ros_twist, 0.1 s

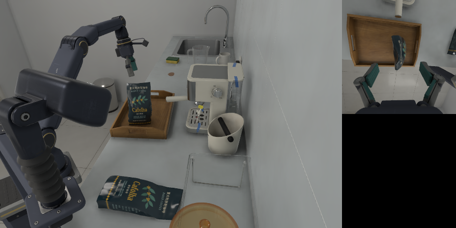R 575 268 265, 7 -23 -97, -56 -81 15, 95. Camera 123 -716 717, 46 70 -54, 82 -57 -4

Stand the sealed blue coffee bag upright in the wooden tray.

twist: {linear: {x: 0.001, y: -0.001, z: 0.058}, angular: {x: 0.14, y: 0.03, z: -0.04}}
gripper: {position: 0.096}
